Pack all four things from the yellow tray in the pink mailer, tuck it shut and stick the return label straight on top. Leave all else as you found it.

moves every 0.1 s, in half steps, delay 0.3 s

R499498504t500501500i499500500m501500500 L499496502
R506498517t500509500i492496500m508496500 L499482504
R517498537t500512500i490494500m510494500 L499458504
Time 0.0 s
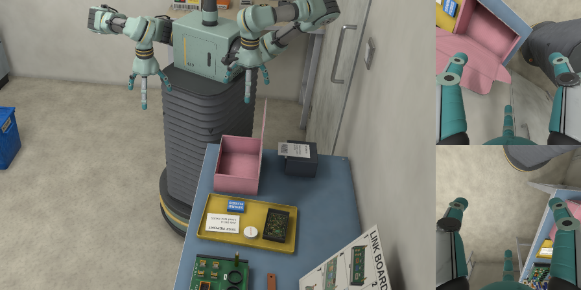C538 R443706580500600500585500447142t500418647i571541647m429541647e397659632 L530690569500600500415500553142t500582647i571459647m429459647e592632602

R528496555t500511500i491494500m509494500 L499438504e486484510
R532496564t500508499i491495499m509495499 L499428504e486488503
R525498551t500506500i491495500m509495500 L499442504
R516498529t500505500i491495500m509495500
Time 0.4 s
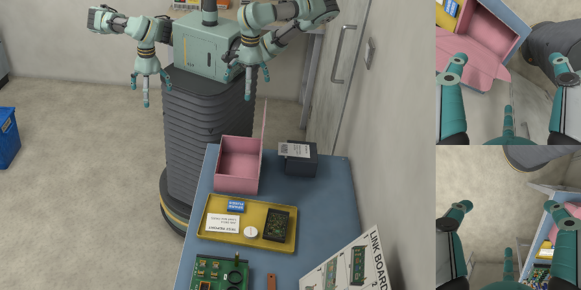C538 R446706584500600500585500447125t500429647i561535647m439535647e396660633 L530684569500600500415500553142t500582647i571459647m429459647e591630604

R505498511t500506500i496498500m504498500
Rt500507500i496498500m504498500 L500496500
Rt500503500i500499500m501500500
Rt500505501i487492500m513492500
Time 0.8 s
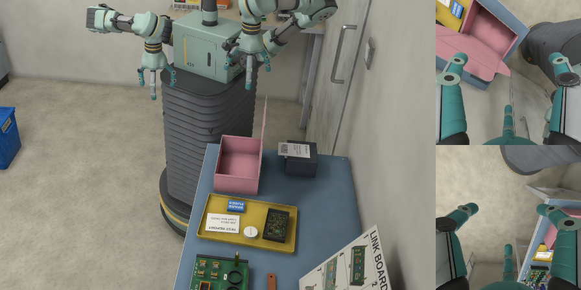C538 R449706591500600500585500447106t500437647i552530647m448530647e395660633 L530677569500600500415500553142t500582647i571459647m429459647e589629605

Rt500501500i498499500m502499500
Rt500502500i499500500m501499500 L499498504
Rt500501500m496502500
R499496504t500501500
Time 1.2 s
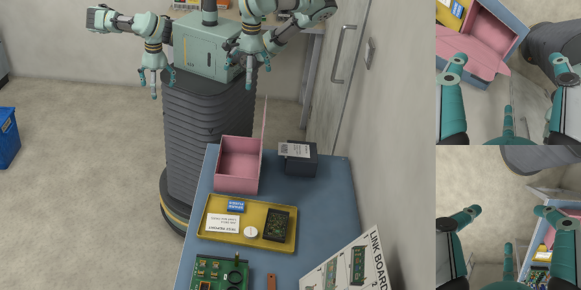C538 R449706591500600500585500447091t500442647i545526647m456526647e395660633 L530677569500600500415500553142t500582647i571459647m429459647e589629605

hold
hold
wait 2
B500499502
B502497506
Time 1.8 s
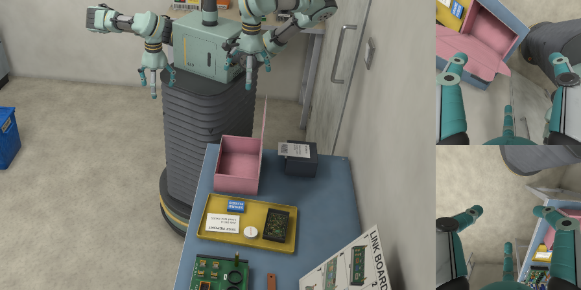C538 R449706591500600500585500447096t500443647i548528647m452528647e395660634 L530677569500600500415500553142t500582647i571459647m429459647e589629605

B504494512
B505490518
B507487524
R497498505 B509484530
B511481537
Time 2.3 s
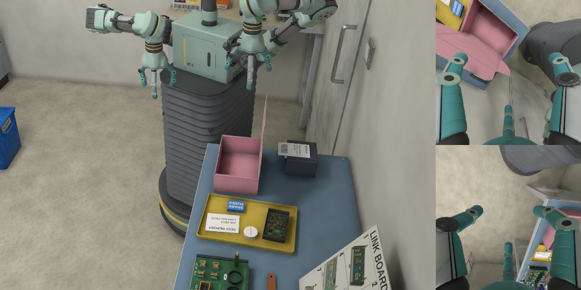C538 R450705590500600500586500449096t500443647i548528647m452528647e393660630 L531677570500600500414500550142t500582647i571459647m429459647e589629608

B512479542
B514476547
B516473552
B518471558
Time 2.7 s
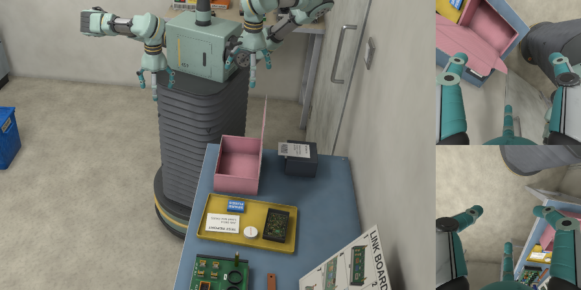C538 R450706586500600500591500458096t500443647i548528647m452528647e390660620 L532677574500600500409500542142t500582647i571459647m429459647e587629618

B519469562
B521467566
B522464570
B523463574
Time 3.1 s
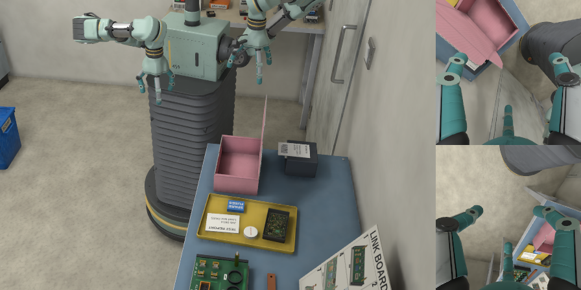C538 R451706579500600500596500472096t500443647i548528647m452528647e387660603 L535677580500600500404500527142t500582647i571459647m429459647e582629632

B524461578
B526460580
B526459583
B527458584
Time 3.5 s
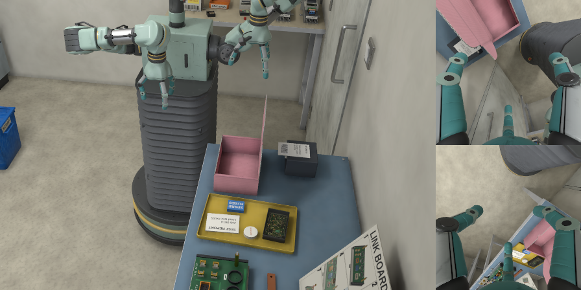C538 R455706570500600500600500493096t500443647i548528647m452528647e388660579 L537677589500600500400500507142t500582647i571459647m429459647e571629650

B527457586
B528456587
B528456588
B529456589
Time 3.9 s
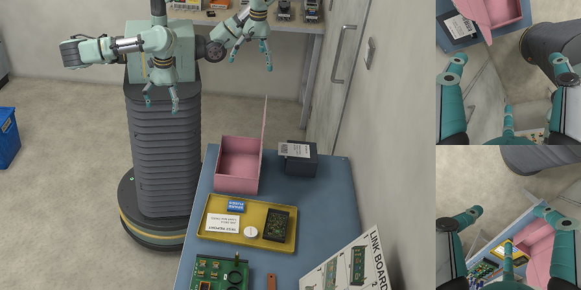C538 R462706562500600500598500517096t500443647i548528647m452528647e394660554 L537677599500600500402500482142t500582647i571459647m429459647e555629667

B528456589
B528456588
B528457586
B528458585
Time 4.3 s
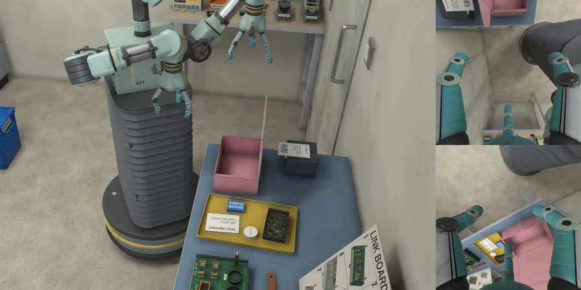C538 R471706555500600500591500542096t500443647i548528647m452528647e408660530 L534677610500600500409500457142t500582647i571459647m429459647e534629681

B526458583
B525459581
B525461578
B524463576
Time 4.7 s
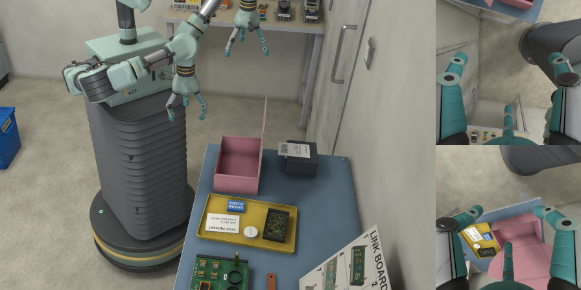C538 R482706550500600500577500564096t500443647i548528647m452528647e427660510 L528677619500600500423500436142t500582647i571459647m429459647e511629688

B522464572
B521466568
B520468563
B518470559
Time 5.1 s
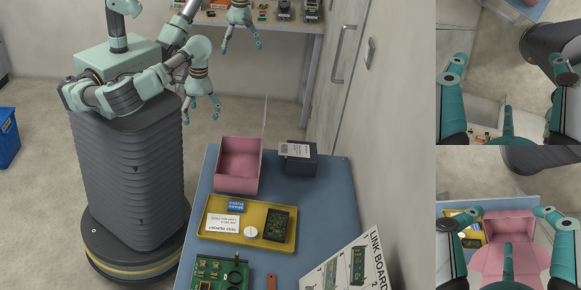C538 R492706548500600500561500580096t500443647i548528647m452528647e447660498 L521677627500600500440500420142t500582647i571459647m429459647e489629690

B516472555
B515475550
B513477544
B512480538
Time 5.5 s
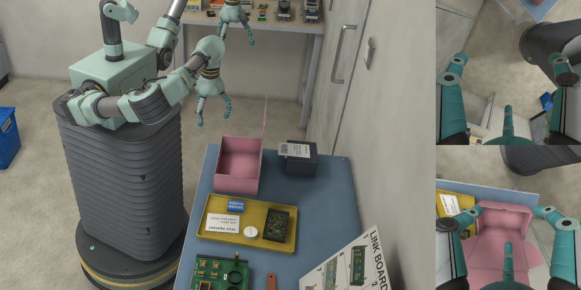C538 R500706549500600500545500589096t500443647i548528647m452528647e464660491 L515677631500600500455500411142t500582647i571459647m429459647e472629687

B510483532
B508487527
B506490521
B504492515
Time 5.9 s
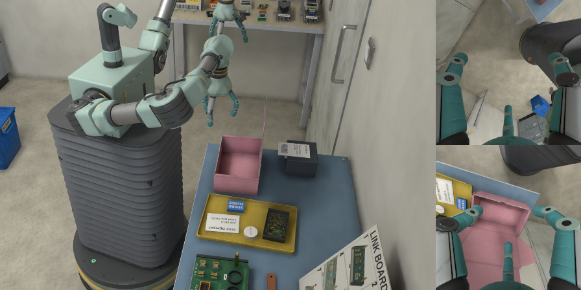C538 R505706550500600500534500594096t500443647i548528647m452528647e477660488 L510677633500600500467500406142t500582647i571459647m429459647e462629684

B502495508
hold
hold
hold
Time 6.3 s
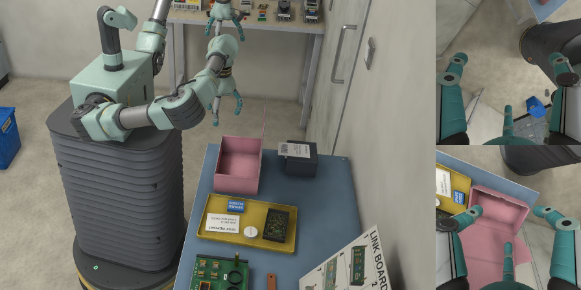C538 R508706551500600500528500596096t500443647i548528647m452528647e482660487 L508677634500600500472500404142t500582647i571459647m429459647e457629682

hold
hold
hold
hold
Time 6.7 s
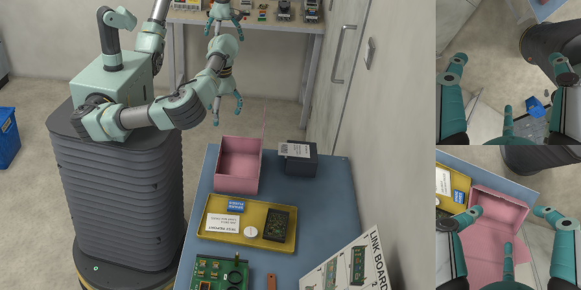C538 R508706551500600500528500596096t500443647i548528647m452528647e482660487 L508677634500600500472500404142t500582647i571459647m429459647e457629682

hold
R496508474501492504500
R495520446504484507500
R492536411507476513500
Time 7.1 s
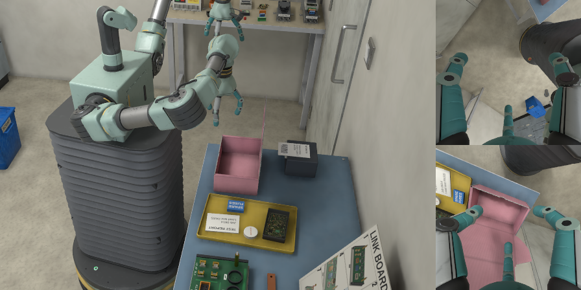C538 R508706551500600500528500596096t500443647i548528647m452528647e482660487 L508677634500600500472500404142t500582647i571459647m429459647e457629682

R491546391508470515500
R491550381508466516500
R491550381508464516500
R491550381506464517500
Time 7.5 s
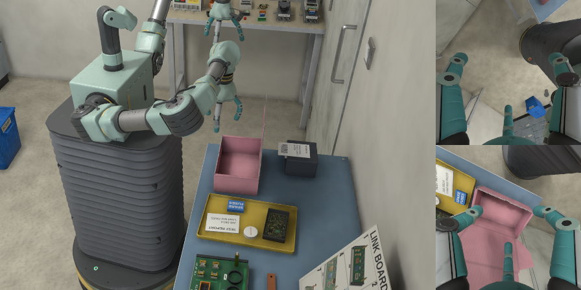C538 R507710541494600502518499598096t500443647i548528647m452528647e478665475 L508677634500600500472500404142t500582647i571459647m429459647e457629682

R491552381506466517500
R491552381506466517500
R491550381508464516500
R490550379508464516500
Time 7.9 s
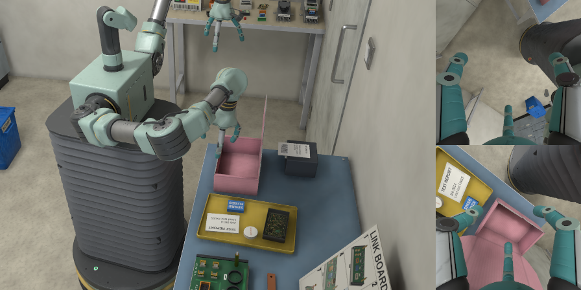C538 R506719519483598505497494600096t500443647i548528647m452528647e469670461 L508677634500600500472500404142t500582647i571459647m429459647e457629682

R491552381508464516500
R492558386506466517500
R493566397506468515500
R494570427502478510500
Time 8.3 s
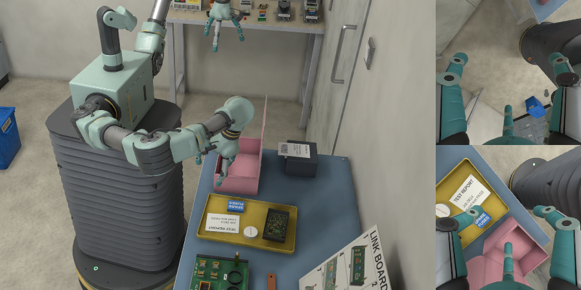C538 R504729498472596506477488596096t500443647i548528647m452528647e462674453 L508677634500600500472500404142t500582647i571459647m429459647e457629682

R496570458501486504500
R496548484500494502500
hold
hold
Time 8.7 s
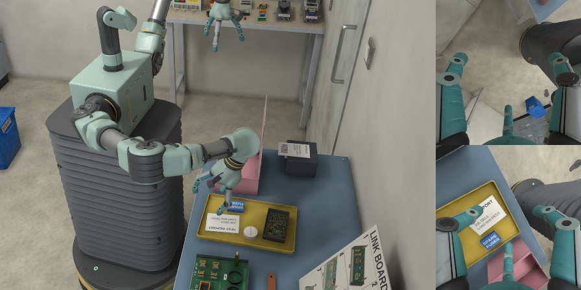C538 R502741481463593504462481591096t500443647i548528647m452528647e460678450 L508677634500600500472500404142t500582647i571459647m429459647e457629682

hold
hold
hold
hold
R499498502
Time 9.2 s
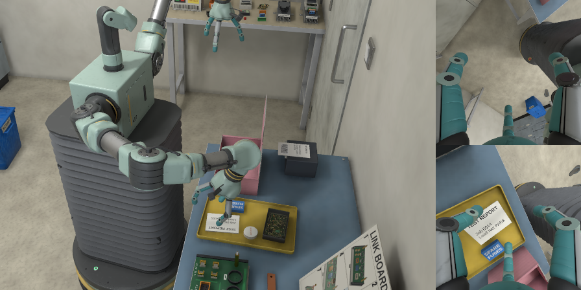C538 R502746480462593503461481590096t500443647i548528647m452528647e461680450 L508677634500600500472500404142t500582647i571459647m429459647e457629682

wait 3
R498516500
R498536499
R498548499
R498548499
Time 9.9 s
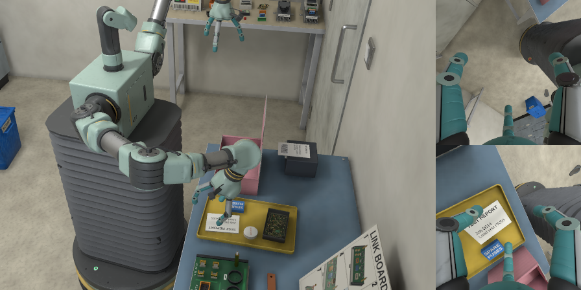C538 R502746480463593503461481590096t500443647i548528647m452528647e461680450 L508677634500600500472500404142t500582647i571459647m429459647e457629682

R498542500500500498500
R498536500
R498524500
hold
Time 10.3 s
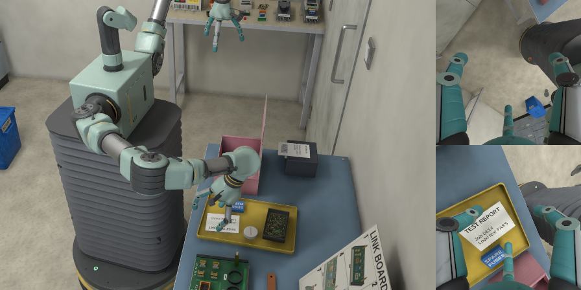C538 R502754480462593503461481590096t500443647i548528647m452528647e462686450 L508677634500600500472500404142t500582647i571459647m429459647e457629682

Rm499500500
Rm498500500
hold
Rt500505500i497498500m503498500
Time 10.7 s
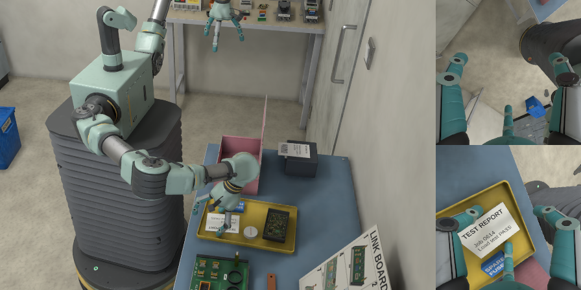C538 R502758480463593503461482590096t500443647i548528647m453528647e462688449 L508677634500600500472500404142t500582647i571459647m429459647e457629682

Rt500512500i490494500m510494500
hold
Rt500510500i490494500m510493500
Rt500503500i498499500m501498500
Rt500504499i495497499m505496499
R498494500t500506499i494497499m507495499
